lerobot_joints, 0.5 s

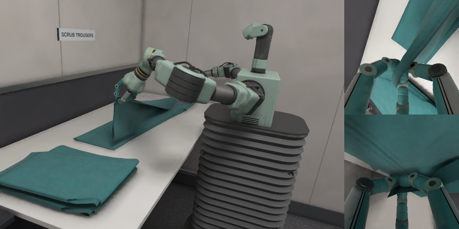R joints 100 69 -119 70 -123 51 157, 585 -667 828, 50 -35 -79, 82 48 31, 0, tips 0 -9 143, 6 -1 140, -8 6 142. L joints 119 64 -103 118 101 -83 137, 545 314 1018, 63 -5 -78, -46 -83 -32, 0, tips 0 9 144, 10 -4 144, -4 1 141. Torso joints 258. Base. Camera 21 1204 1299, 29 -91 -31, -94 -33 8
{"right_j1.pos": 99.6, "right_j2.pos": 68.9, "right_j3.pos": -118.9, "right_j4.pos": 70.2, "right_j5.pos": -122.8, "right_j6.pos": 50.5, "right_j7.pos": 157.2, "right_grip.pos": 0, "right_thumb_x.pos": 0.0, "right_thumb_y.pos": -9.3, "right_thumb_z.pos": 142.6, "right_index_x.pos": 5.5, "right_index_y.pos": -1.2, "right_index_z.pos": 140.1, "right_middle_x.pos": -7.8, "right_middle_y.pos": 5.6, "right_middle_z.pos": 142.4, "left_j1.pos": 118.6, "left_j2.pos": 64.2, "left_j3.pos": -102.8, "left_j4.pos": 118.4, "left_j5.pos": 100.7, "left_j6.pos": -83.4, "left_j7.pos": 136.6, "left_grip.pos": 0, "left_thumb_x.pos": 0.0, "left_thumb_y.pos": 9.2, "left_thumb_z.pos": 143.8, "left_index_x.pos": 9.9, "left_index_y.pos": -4.2, "left_index_z.pos": 144.4, "left_middle_x.pos": -3.7, "left_middle_y.pos": 0.7, "left_middle_z.pos": 140.5, "t1.pos": 258.5, "forward.pos": 0.0, "left.pos": 0.0, "turn_left.pos": 0.0}

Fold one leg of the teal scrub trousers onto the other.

{"right_j1.pos": 99.5, "right_j2.pos": 68.9, "right_j3.pos": -118.9, "right_j4.pos": 70.1, "right_j5.pos": -122.8, "right_j6.pos": 50.5, "right_j7.pos": 157.2, "right_grip.pos": 18, "right_thumb_x.pos": 0.0, "right_thumb_y.pos": 12.8, "right_thumb_z.pos": 127.0, "right_index_x.pos": -21.2, "right_index_y.pos": -12.2, "right_index_z.pos": 117.2, "right_middle_x.pos": 21.3, "right_middle_y.pos": -12.8, "right_middle_z.pos": 115.5, "left_j1.pos": 107.2, "left_j2.pos": 60.5, "left_j3.pos": -103.0, "left_j4.pos": 108.0, "left_j5.pos": 90.9, "left_j6.pos": -72.8, "left_j7.pos": 129.0, "left_grip.pos": 22, "left_thumb_x.pos": 0.0, "left_thumb_y.pos": -15.9, "left_thumb_z.pos": 125.8, "left_index_x.pos": -24.9, "left_index_y.pos": 14.7, "left_index_z.pos": 112.5, "left_middle_x.pos": 23.2, "left_middle_y.pos": 13.3, "left_middle_z.pos": 115.6, "t1.pos": 258.5, "forward.pos": 0.0, "left.pos": 0.0, "turn_left.pos": 0.0}
